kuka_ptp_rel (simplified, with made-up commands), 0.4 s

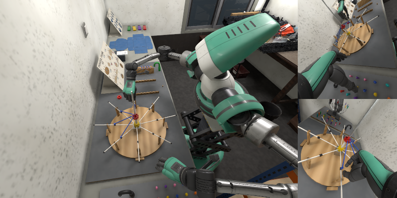R joints 87 57 -71 102 107 -63 -30, 518 -125 144, -5 9 -99, 33 94 7, 5, tips 15 33 124, 16 61 125, 6 44 74, -10 40 66, -21 39 59. L joints 67 113 -53 124 129 -59 -49, 379 349 177, 0 1 -100, -57 82 1, 96, tips 15 12 123, 21 -106 124, 4 -106 125, -12 -107 122, -28 -104 102. Torso joints 174. Base. Camera 494 516 826, -8 -68 -73, -99 14 -2

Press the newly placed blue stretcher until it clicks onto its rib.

R: PTP_REL {A1 0.36, A2 -1.20, A3 -1.30, A4 -3.63, A5 5.42, A6 -2.68, A7 -9.71}
R: GRIP(4.8)
L: PTP_REL {A1 0.17, A2 0.18, A3 0.12, A4 0.11, A5 0.15, A6 -0.11, A7 0.03}
SET_torso({t1 -0.9})
